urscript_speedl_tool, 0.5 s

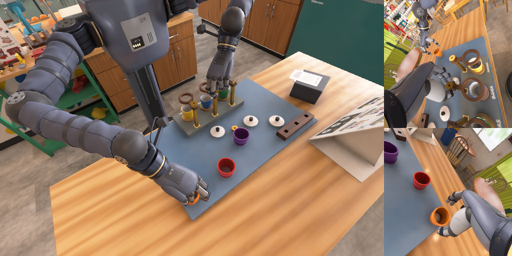R -60 496 175, 0 100 0, 93 0 -37, 71, tips 15 4 124, 24 90 126, 6 90 125, -10 41 66, -21 39 60. L 43 424 509, 1 100 0, 46 -1 89, 17, tips 16 -32 124, 24 -63 125, 5 -65 125, -10 -42 56, -22 -42 51. Base. Camera 589, -8 78 62, 99 10 0

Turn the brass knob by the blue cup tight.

speedl(in_tool([0.000, 0.000, 0.000, 0.00, 0.00, 0.00]), a=5) # right
rq_move(67) # right
set_thumb([0.000, 0.000, 0.000]) # right
set_index([0.000, 0.000, 0.000]) # right
set_middle([0.000, 0.000, 0.000]) # right
set_ring([0.000, 0.000, 0.000]) # right
set_little([0.000, 0.000, 0.000]) # right
speedl(in_tool([0.001, 0.000, 0.000, 0.00, 0.00, -0.50]), a=5) # left
rq_move(188) # left
set_thumb([0.002, 0.034, 0.009]) # left
set_index([0.002, -0.021, 0.004]) # left
set_middle([0.000, -0.023, 0.006]) # left
set_ring([0.000, 0.000, 0.000]) # left
set_little([0.000, 0.000, 0.000]) # left
set_base([0.000, 0.000, 0.000])
